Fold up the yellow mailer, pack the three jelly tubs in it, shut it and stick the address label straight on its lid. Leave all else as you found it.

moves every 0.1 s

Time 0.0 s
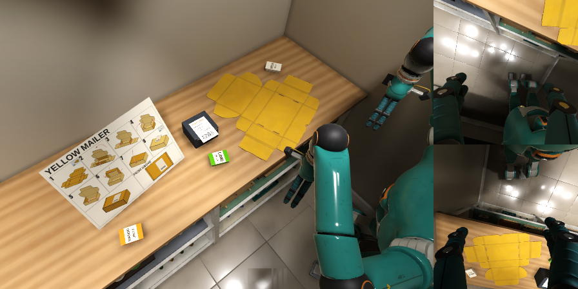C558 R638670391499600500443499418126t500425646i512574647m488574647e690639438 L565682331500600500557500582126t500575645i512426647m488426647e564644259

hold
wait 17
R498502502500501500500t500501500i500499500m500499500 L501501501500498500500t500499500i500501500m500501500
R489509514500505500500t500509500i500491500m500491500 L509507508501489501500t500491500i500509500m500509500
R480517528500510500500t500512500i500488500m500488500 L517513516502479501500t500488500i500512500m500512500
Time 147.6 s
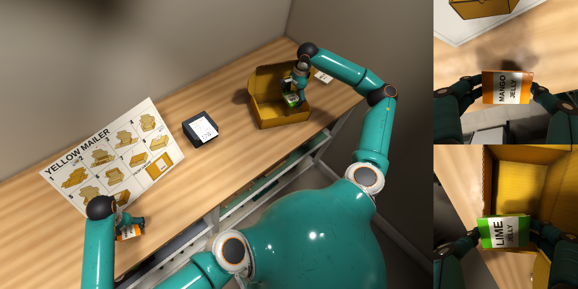C558 R584713446499600499467501594072t500453646i512541643m488541644e645672407 L425728307500600500594500533072t500547646i512459644m488459644e445675235

R522503523501513499500
Lt500491499i500505500
hold
hold
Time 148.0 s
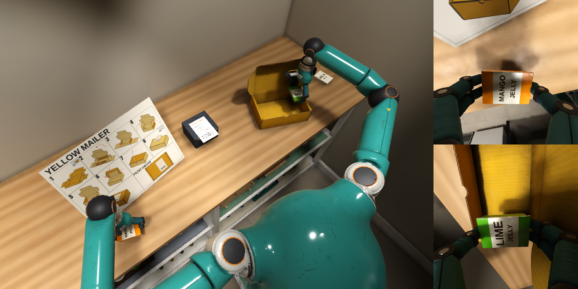C558 R590714452500600500478500598072t500453646i512541643m488541644e646672406 L425728307500600500594500533072t500547645i512458645m488459644e445675235

R500514501
R500529502
R500537501
R499536500
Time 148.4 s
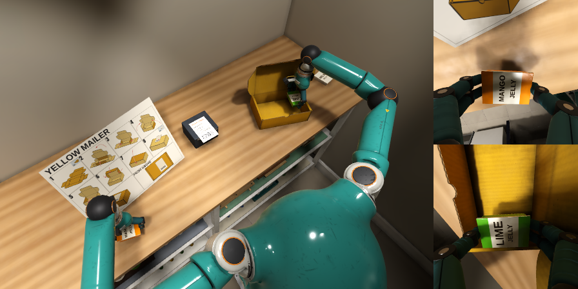C558 R590724453500600500478500597072t500453646i512541643m488541644e647676407 L425728307500600500594500533072t500547645i512458645m488458644e445675235

R500531500e502506500
R500524500e502505500
R500518500e501504500
R500516499t500507500i500495500m500495500e502506500
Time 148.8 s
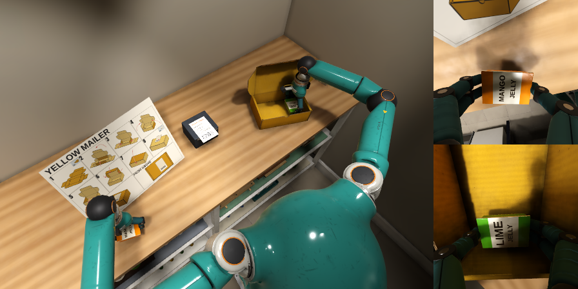C558 R589736453500600500478500597072t500453646i512541643m488541644e648679407 L425728307500600500594500533072t500547645i512458645m488458644e445675235

R500509500t500502500i500498500m500498500e501504500
Rt500499500i500501501m500501501
Rt500498500i500502503m500502503
Rt500497500i500503503m500503502
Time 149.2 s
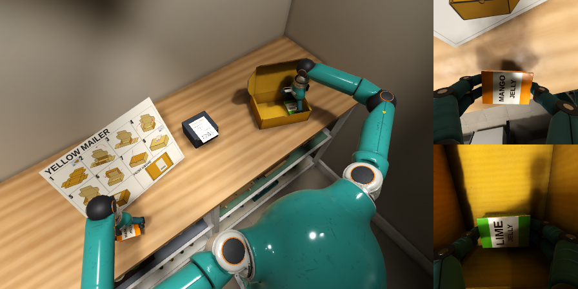C558 R589738453500600500478500597076t500451646i512543644m488543645e648680407 L425728307500600500594500533072t500547645i512458645m488458644e445675235

Rt500496500i500504503m500504502
Rt500490500i500512501m500512501
Rt500493500m500511500
Rt500496500
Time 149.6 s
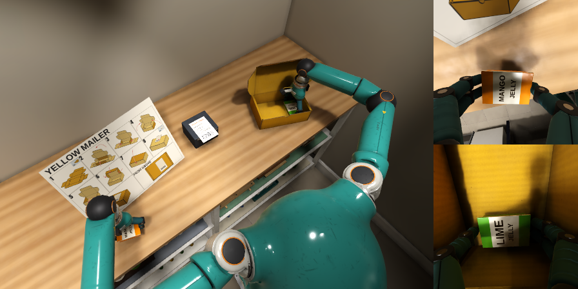C558 R589738453500600500478500597090t500444646i512551647m488551647e648680407 L425728307500600500594500533072t500547645i512458645m488458644e445675235

hold
Ri500502500
hold
hold
hold
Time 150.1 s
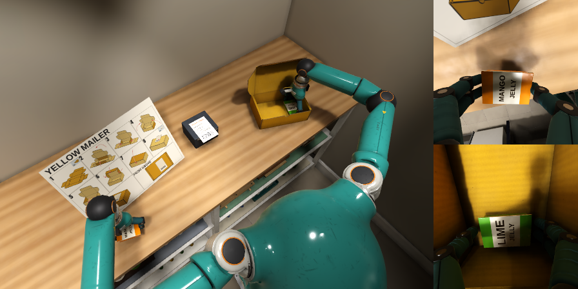C558 R589738453500600500478500597096t500443646i512556647m488556646e648680407 L425728307500600500594500533072t500547645i512458645m488458644e445675235

R500480500 L512495513500487500500
R500459500 L524491526500473500500
R500450501 L529490531499468500500
R502454499500498500500 L528490531499468499500
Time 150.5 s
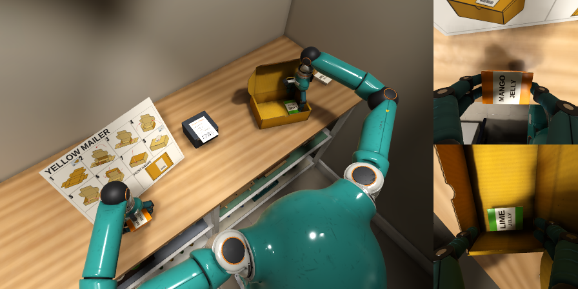C558 R590724453500600500478500597096t500443646i512556647m488556646e648676406 L433725315499600500580501560072t500547645i512458645m488458644e441672241

R511468490500486500500 L528489531500467499500
R522484480499473500500 L529489531500467500500
R527492475499467500500e530492481 L529489530500467500500
R527493476500465500500e530492479 L528490530500467500500
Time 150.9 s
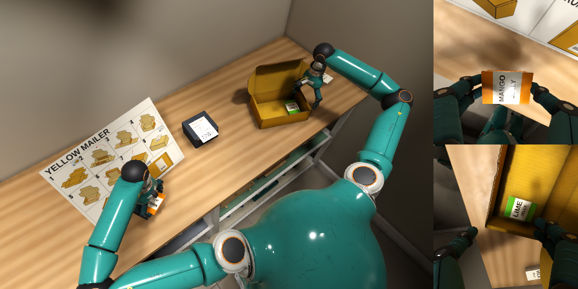C558 R599714445500600500442500581096t500443646i512556647m488556646e656672401 L447720331500600499537501593072t500547645i512458645m488458644e435667255

R527492476500465500500e528492478 L528490531501468499500
R525493477499468500500e525492478 L528489531501468500500
R516495486499480500500e514495487 L528489530500467500500
L528489531500467499500
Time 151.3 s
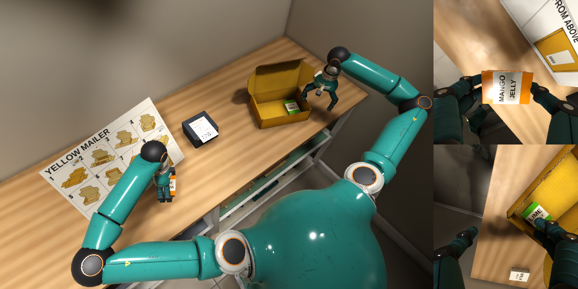C558 R607711437500600501416499554097t500443646i512556647m488556646e666669393 L459716344500600500490500599072t500547645i512458645m488458644e432663273

L527490531500467499500e502486541
L526491528500470500500
L517493517500481500500
L506498506
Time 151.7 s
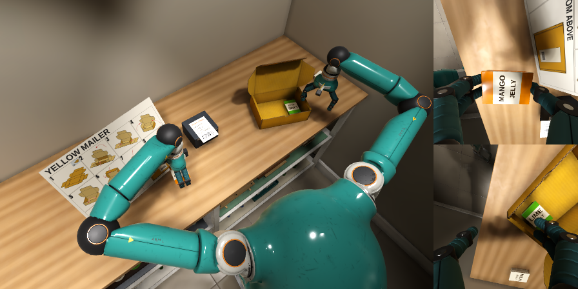C558 R607712437500600500416500554097t500443646i512556647m488556646e666669393 L468713354500600500457500590072t500547645i512458645m488458644e433658288

R500500499
hold
hold
hold
B501498498
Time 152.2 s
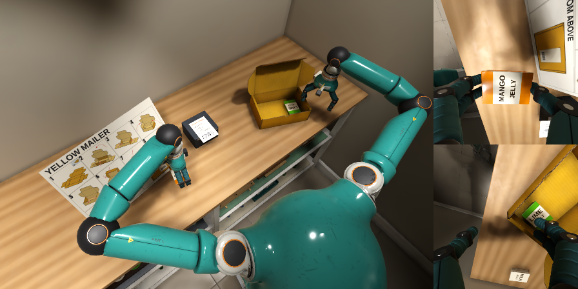C558 R607712437500600500416500554097t500443646i512556647m488556646e666669393 L468713354500600500456500590072t500547645i512458645m488458644e433659288

B505493493
B510486486
B515479479
B519473473
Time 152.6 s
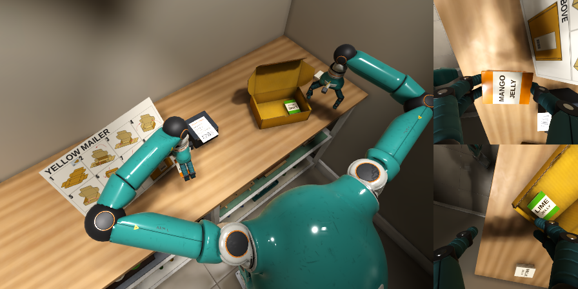C558 R616712441500600500418500558097t500443646i512556647m488556646e673669395 L474713363500600500460500592072t500547645i512458645m488458644e436659299

B522469469
B523466467
B524466466
B523467467
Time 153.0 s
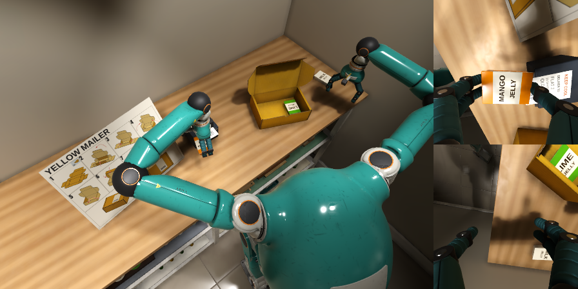C558 R640712451500600500424500565097t500443646i512556647m488556646e692669399 L491713387500600500469500595072t500547645i512458645m488458644e447659327

B521470470
B517474474
B513480480
B509487487
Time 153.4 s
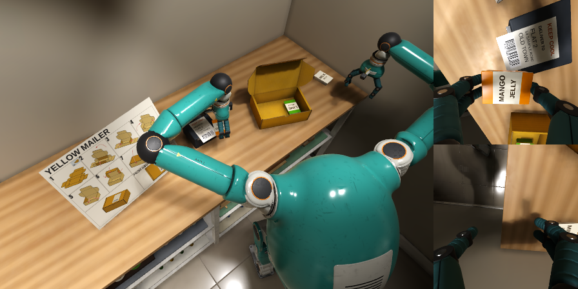C558 R660712458500600500430500571096t500443646i512556647m488556646e708669401 L506713406500600499477500597072t500547645i512458645m488458644e458659349

hold
hold
hold
hold
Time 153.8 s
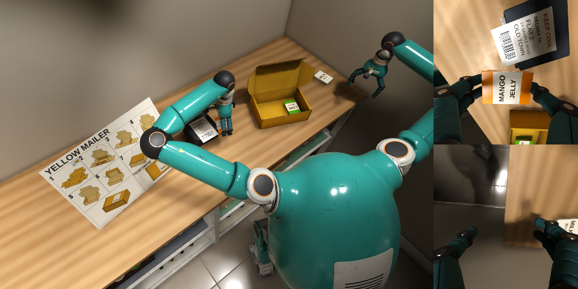C558 R662712458500600500430500572097t500443646i512556647m488556646e709669402 L508713407500600500477500597072t500547645i512458645m488458644e459659351

hold
hold
hold
R490502518t500497500i500503500m500503500 L521499504
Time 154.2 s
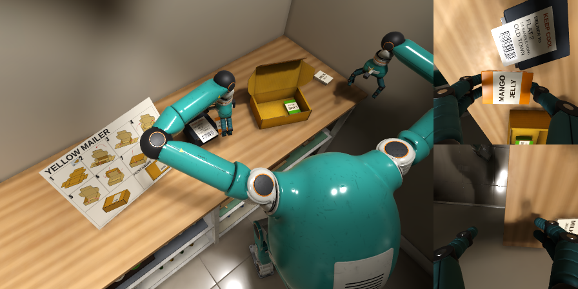C558 R662712458500600500430500572097t500443646i512556647m488556646e709669402 L508713407500600500477500597072t500547645i512458645m488458644e459659351

R481505536t500496500i500504500m500504500 L542498510
R477507544 L551498514
R477506544 L549498514e526488540
R477504542 L545498517e529488538
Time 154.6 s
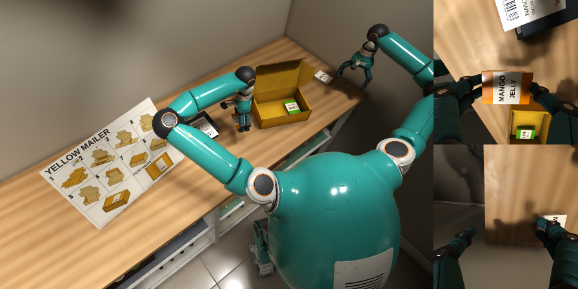C558 R653714475500600499430500572104t500439646i512560647m488560647e697673417 L527712413500600500477500597072t500547645i512458645m488458644e468654367

R477504542 L541500523
R477506544 L537502531
R477506543 L533503536
R480505539 L527504535
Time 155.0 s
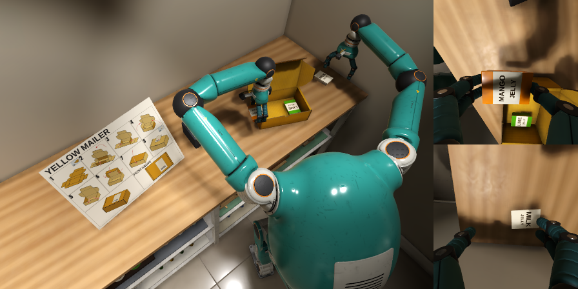C558 R643716493500600499430500572104t500439646i512560647m488560647e677675429 L544713425500600499477501597072t500547645i512458645m488458644e482653383

R482504535501499500500 L523503532
R486503527 L523503533501499500500
R492501514 L526504537
L524504533e533503520
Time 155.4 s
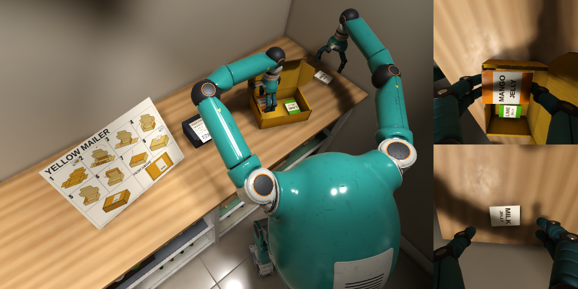C558 R637717504500600499430500571104t500439646i512560647m488560647e659675435 L554714440500600499477501597072t500547645i512458645m488458644e495655395

L514502518
R501500500 L504499505
hold
hold
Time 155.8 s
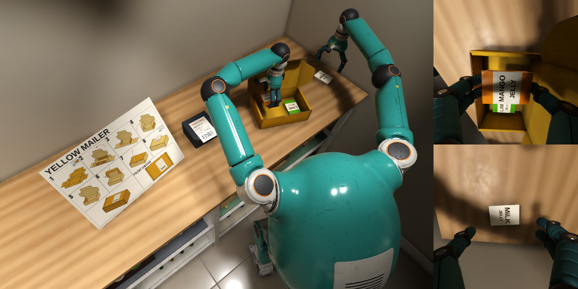C558 R637717504500600500430500571104t500439646i512560647m488560647e660675434 L558715445500600500477500597072t500547645i512458645m488458644e500655397

hold
hold
hold
hold
R501516499t500502500m500499500 L498515500
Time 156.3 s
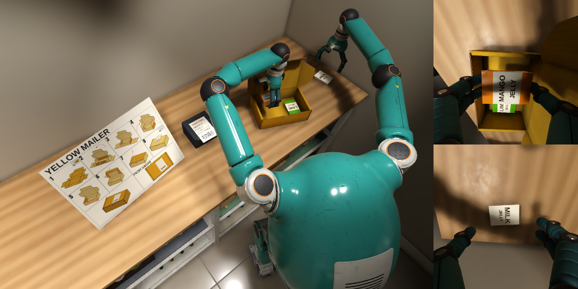C558 R637717504500600500430500571104t500439646i512560647m488560647e660675434 L558715445500600500477500597072t500547645i512458645m488458644e500655397

R501532498500501500500t500506500i500497500m500496500e514513499 L496530500
R501536498t500503500m500497500 L497537500
R501530498t500502500i500498500 L499535500
R500524498t500505501i500496501m500496501 L500530500
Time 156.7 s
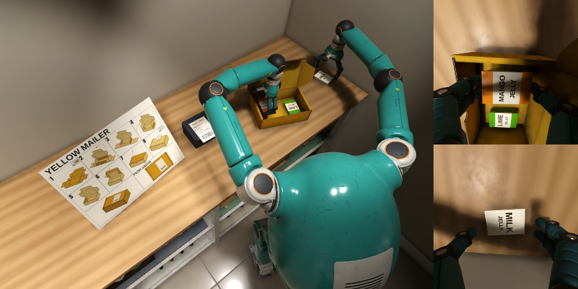C558 R637731503500600500430500572098t500443646i512558647m488557646e665681434 L557729445500600500477500597072t500547645i512458645m488458644e498662399

R500520499t500502500i500495500m500495500 L500525500
R500515500t500502500m500495500 L500520500
R500511500t500501499i500497499m500496499 L500516500
R500506500t500502500i500496500m500497500 L500509500
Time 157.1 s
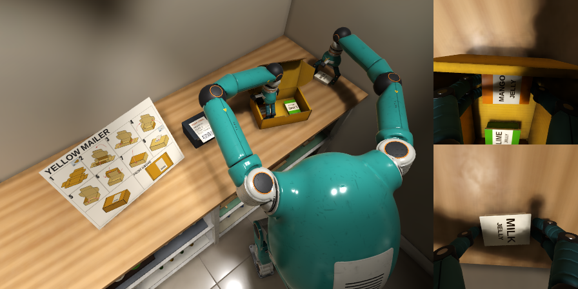C558 R637738503500600500430500572090t500446646i512553647m488552646e666685434 L556738445500600500477500597072t500547645i512458645m488458644e498666400

Rt500502500i500497500
Rt500499500i500499500m500498500
Rt500503500i500497500m500495500 Lt500493500i500505500m500505500
Rt500502500i500497500m500496500 Lt500498500i500502500m500502500
R500500500t500505500i500495500m500494499 Lt500501500i500499501m500499501
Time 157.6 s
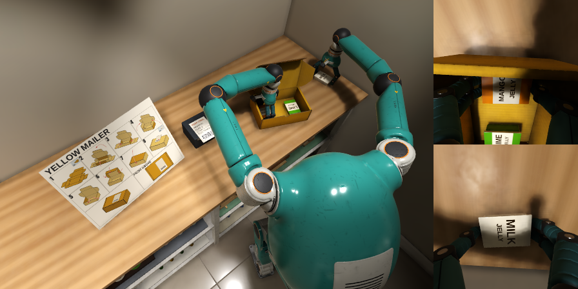C558 R637738503500600500430500572084t500448646i512549647m488548646e666685434 L557739445500600500477500597072t500547645i512458645m488458644e498667400

Rt500504500i500495500m500495497 Lt500502500i500498502m500498503
Rt500504500i500495499m500494496 Lt500503500i500497501m500497502
Rt500498500i500495496m500498499 Lt500504500i500496501m500497502
Ri500494493m500500501 Lt500511500i500489500m500489500
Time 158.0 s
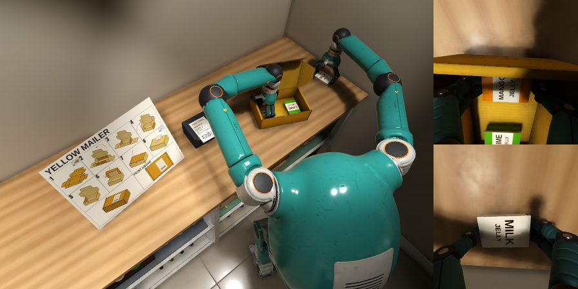C558 R637738503500600500430500572076t500450646i512543645m488543643e666685434 L557739445500600500477500597079t500550645i512454646m488454646e498667400

Rt500501500i500500501m500498500 Lt500511500
Rt500507500i500500503m500495499 Lt500509500i500492500m500492500
Rt500511500i500497504m500493499 Lt500505500
Rt500511500i500493501m500493499
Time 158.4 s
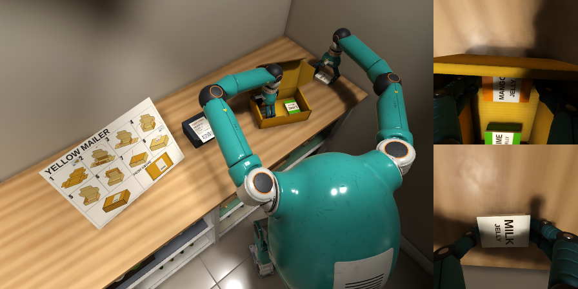C558 R637738503500600500430500572074t500452646i512543646m488542644e666685434 L557739445500600500477500597100t500561645i512444646m488444647e498667400

Rm500492499 Lt500501499
Ri500493498m500491498 Lt500500499
Ri500493498 Lt500499499
Lt500499500
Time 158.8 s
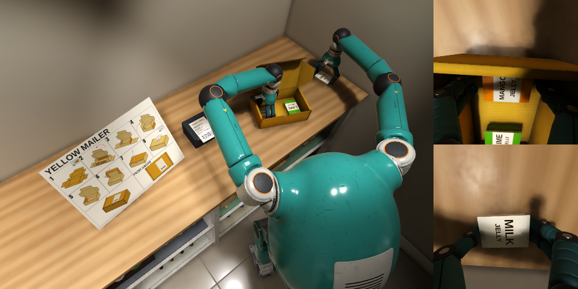C558 R637738503500600500430500572072t500452646i512541645m488541643e666685434 L557739445500600500477500597100t500561645i512444647m488444647e498667400

Lt500498500
Lt500498501
R500497500 L500497500
R500485500 L500480500t500498501
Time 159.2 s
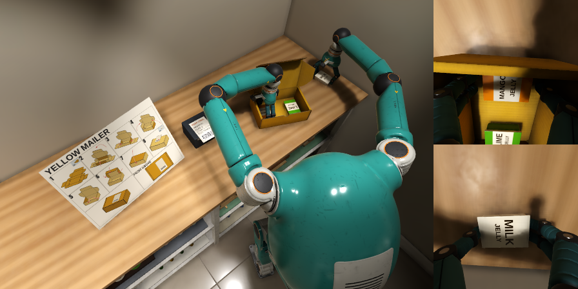C558 R637737503500600500430500572072t500452646i512541645m488541643e666685434 L556738445500600500477500597098t500559645i512444647m488444647e498666400

R500472498 L500460500t500498500e502478494
R499469488500502500500 L500451499
R497474476500504500500 L499452496
R496481463500505500500 L497463483
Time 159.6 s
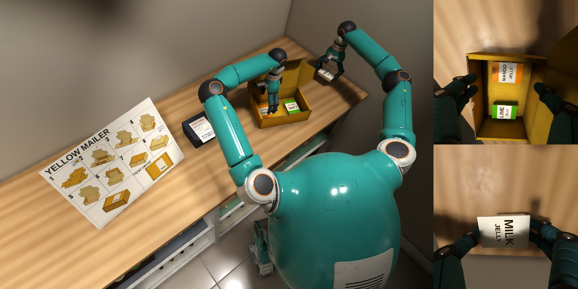C558 R636726496500600500433500574072t500452646i512541645m488541643e671680432 L556718444500600500477500597096t500557645i512444647m488444647e498657397

R495486452500507500500e540491482 L493473469e493490493
R494487447500508500500e537490481 L482485466e474489479
R493488447499508500500e531491482 L470492471e468491474
R492488448499507500500e525491484 L461497476e465496471
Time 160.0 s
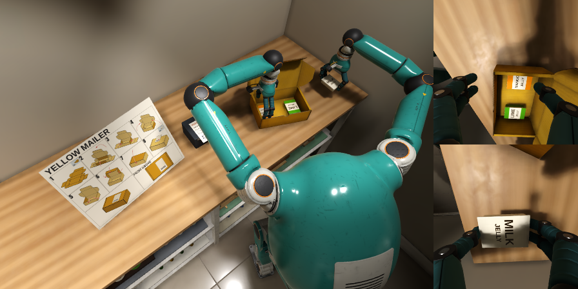C558 R634720474500600501442499581072t500452646i512541645m488541643e687676424 L547712430500600501477499597096t500557645i512444647m488444647e488652388

R490489449499507500500 L458501479
R483488453499508500500 L457502480
R476489457499508500500 L456502480
R467490462499507501500 L456502480
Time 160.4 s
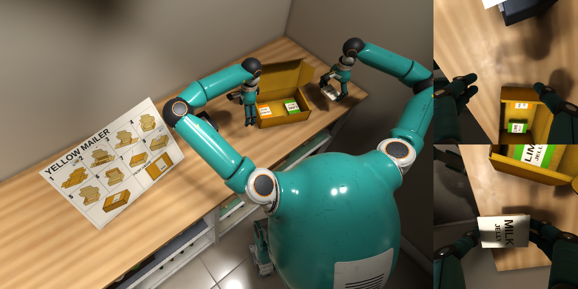C558 R626716454501600501451499587072t500452646i512541645m488541643e692673420 L528712421500600501477499597096t500557645i512444647m488444647e473654374

R461492468499507501500 L460502481
R456494477499508500500e471495517 L475501488
R453495486499508500500e464495519
R451498496499507500500e457497520
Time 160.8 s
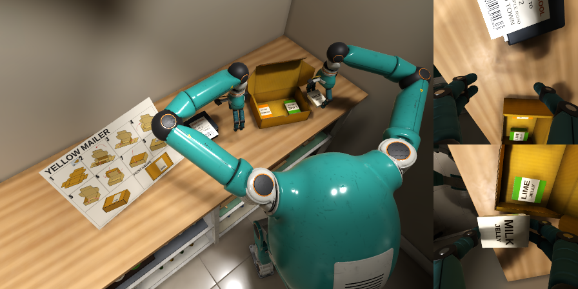C558 R607713445501600500461500592072t500452646i512541645m488541643e680671427 L519713417500600500477500597096t500557645i512444647m488444647e466657365

R449500504500507501500
R447501509500508501500
R446502510500508500500 L499501500
R447501511501507500500
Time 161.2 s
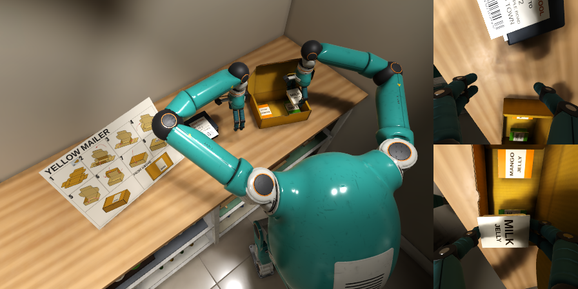C558 R584714448501600499472501596072t500452646i512541645m488541643e659671434 L519713417500600500477500597096t500557645i512444647m488444647e466656365

R451501510501506501500
R469501506500504501500
hold
hold
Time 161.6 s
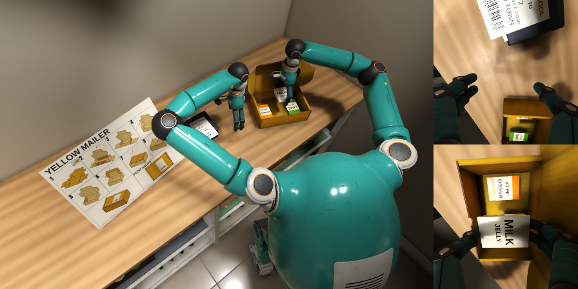C558 R573714450500600499477501597072t500452646i512541645m488541643e645672435 L519713417500600500477500597096t500557645i512444647m488444647e466656365

hold
R497514499501501500500e499504501 L500500500
R493529497e498509502
R495537497
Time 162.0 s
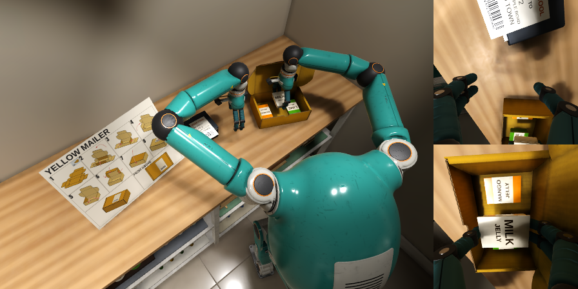C558 R572722450500600500478500597072t500452646i512541645m488541643e645674435 L519713417500600500477500597096t500557645i512444647m488444647e466656365

R498535498
R500530499
R500525499
R500520500
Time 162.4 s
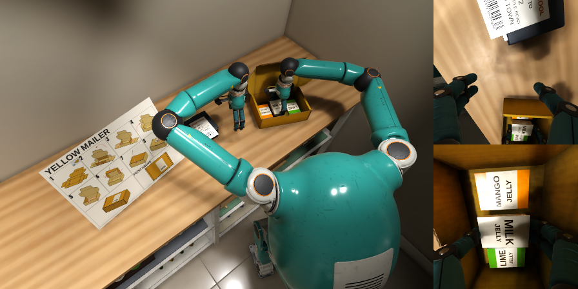C558 R571735449500600500478500597072t500452646i512541645m488541643e645681436 L519713417500600500477500597096t500557645i512444647m488444647e466657365

R500516500t500507499i500495499m500495499
R500509500t500502500i500498500m500498500
Rt500499500i500501501m500501501
Rt500498500i500502502m500502503
